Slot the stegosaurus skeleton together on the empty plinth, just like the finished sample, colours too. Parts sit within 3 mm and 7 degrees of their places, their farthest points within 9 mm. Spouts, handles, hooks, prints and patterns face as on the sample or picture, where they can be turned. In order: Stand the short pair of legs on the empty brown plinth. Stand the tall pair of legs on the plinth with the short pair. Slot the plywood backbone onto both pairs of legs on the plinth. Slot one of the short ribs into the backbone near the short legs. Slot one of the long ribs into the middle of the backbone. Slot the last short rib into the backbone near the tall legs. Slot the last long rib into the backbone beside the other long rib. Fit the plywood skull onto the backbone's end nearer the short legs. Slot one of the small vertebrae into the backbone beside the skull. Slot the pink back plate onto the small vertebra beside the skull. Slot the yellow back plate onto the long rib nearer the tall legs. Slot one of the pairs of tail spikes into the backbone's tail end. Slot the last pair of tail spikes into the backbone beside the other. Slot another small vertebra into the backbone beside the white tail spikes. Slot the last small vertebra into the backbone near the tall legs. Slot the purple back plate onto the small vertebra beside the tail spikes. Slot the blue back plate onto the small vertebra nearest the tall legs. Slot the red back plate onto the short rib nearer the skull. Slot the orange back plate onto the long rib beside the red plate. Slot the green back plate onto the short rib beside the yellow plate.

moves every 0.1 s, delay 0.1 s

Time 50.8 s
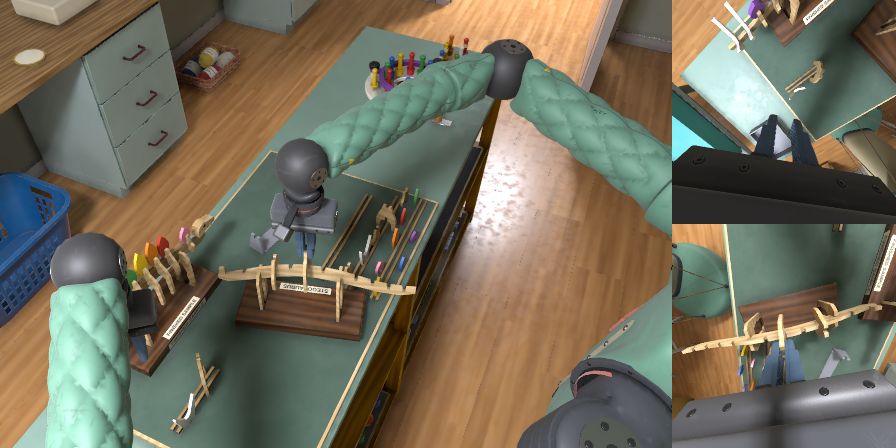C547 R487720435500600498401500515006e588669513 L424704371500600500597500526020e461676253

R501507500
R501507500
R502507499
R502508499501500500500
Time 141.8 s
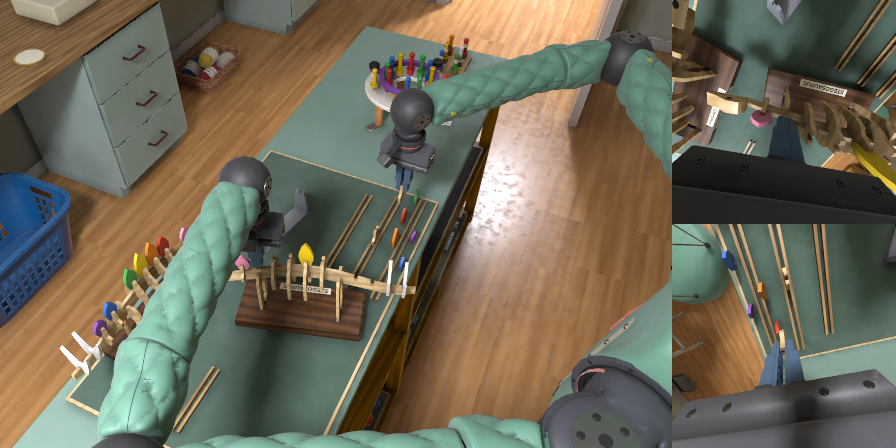C547 R538739498499600500410499543005e658679539 L462731438500600500599500486000e442677313

R486484449499493500500e462492495
R486483449500493500500e460493494
R486483450500494500500e458495492
R487484449499494500500e459495491
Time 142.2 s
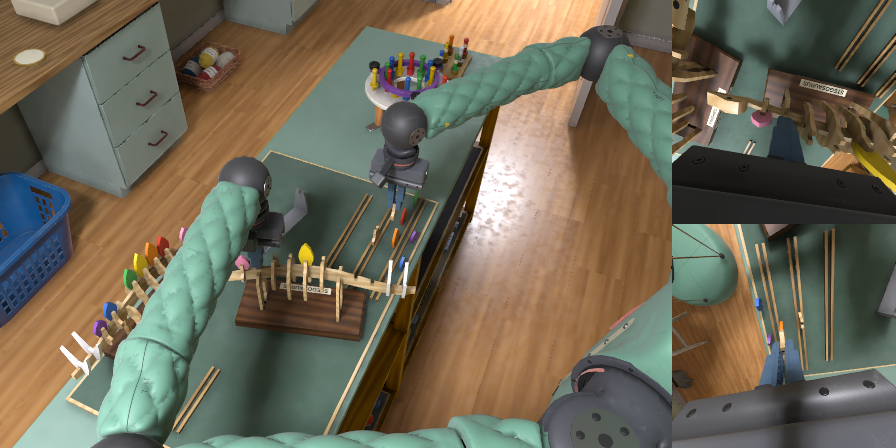C547 R532732477500600500406500534005e643675537 L462731438500600500599500486000e442677313

R487485451499494500500
R487483449500494500500
R487483450500494500500
R487483451500493501500
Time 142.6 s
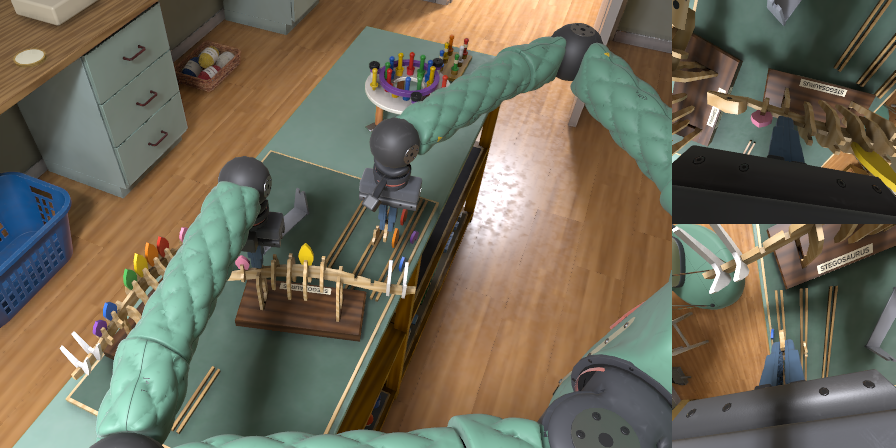C547 R526726456500600500403500526005e626671532 L462731438500600500599500486000e442677313

R488485454499494501500
R490489459499495500500e465493484
R491493465500496500500e469495485
R494500475500497500500
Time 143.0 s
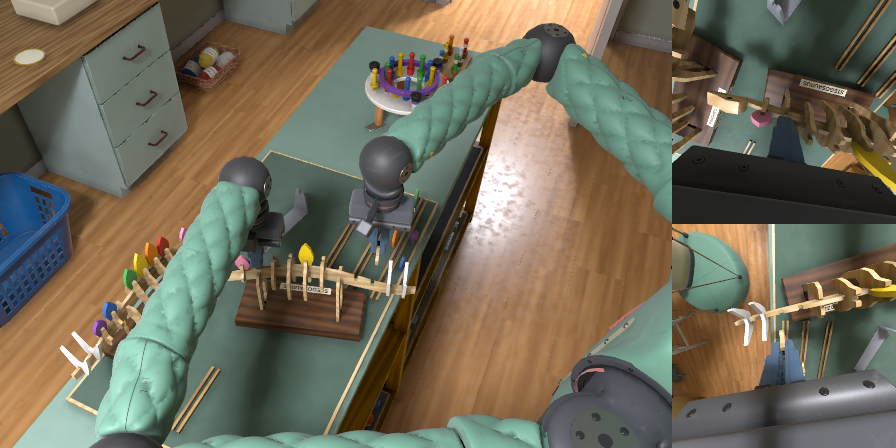C547 R520721437500600500402500518005e610667526 L462731438500600500599500486000e442677313

R497507484500498500500
R499509493
R501507498
R501504500
